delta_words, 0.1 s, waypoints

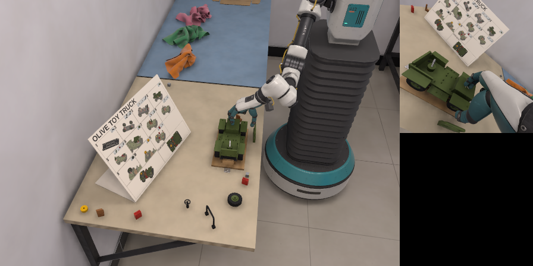R 169 999 1083, -4 100 0, -98 -4 18, 64, tips 15 7 124, 23 86 125, 6 87 124, -10 41 66, -21 39 59. Base. Camera 1877, -1 70 72, 100 1 0

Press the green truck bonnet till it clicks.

R up 6 ccw 1 tipright 2 close 1t500500500i500500500m501499502r500500500l500500500 B501500500
